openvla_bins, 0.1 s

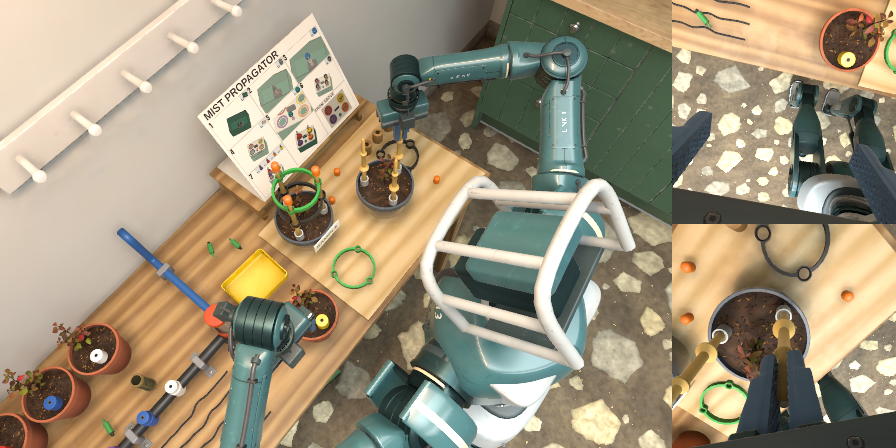R 158 -219 1193, 7 44 90, 96 -27 6, 8. L -85 220 830, 7 43 90, 64 -71 29, 110. Base. Camera 1258, -7 -43 -90

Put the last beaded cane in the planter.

128 128 128 128 128 128 60 128 128 128 128 128 128 255 128 128 128
